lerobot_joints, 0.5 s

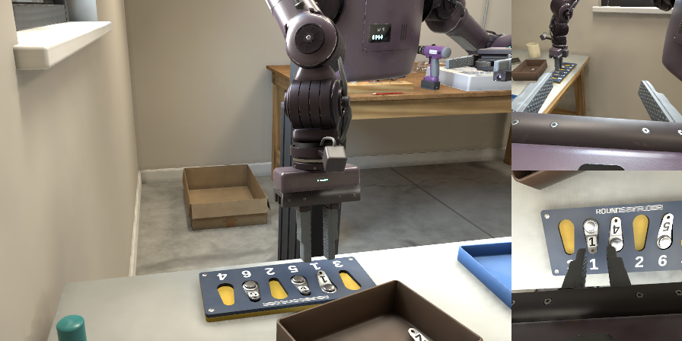R joints -37 129 -5 103 -31 12 -33, 457 -469 51, 17 -6 -98, -34 -94 0, 24. L joints -2 62 -4 133 -47 42 -133, 319 60 265, -13 -99 -7, -99 13 -8, 110. Torso joints 696. Base. Camera 896 -861 378, -79 52 -33, 55 84 0
{"right_j1.pos": -37.2, "right_j2.pos": 129.2, "right_j3.pos": -4.8, "right_j4.pos": 102.6, "right_j5.pos": -30.8, "right_j6.pos": 11.7, "right_j7.pos": -33.2, "right_grip.pos": 22, "left_j1.pos": -1.9, "left_j2.pos": 61.6, "left_j3.pos": -3.7, "left_j4.pos": 132.8, "left_j5.pos": -47.3, "left_j6.pos": 42.4, "left_j7.pos": -133.0, "left_grip.pos": 100, "t1.pos": 695.7, "forward.pos": 0.0, "left.pos": 0.0, "turn_left.pos": 0.0}

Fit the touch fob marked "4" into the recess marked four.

{"right_j1.pos": -29.1, "right_j2.pos": 118.5, "right_j3.pos": -18.6, "right_j4.pos": 109.7, "right_j5.pos": -9.6, "right_j6.pos": -19.5, "right_j7.pos": -44.2, "right_grip.pos": 22, "left_j1.pos": -1.8, "left_j2.pos": 61.6, "left_j3.pos": -3.8, "left_j4.pos": 132.7, "left_j5.pos": -47.4, "left_j6.pos": 42.4, "left_j7.pos": -132.9, "left_grip.pos": 100, "t1.pos": 695.2, "forward.pos": 0.0, "left.pos": -0.1, "turn_left.pos": 0.0}
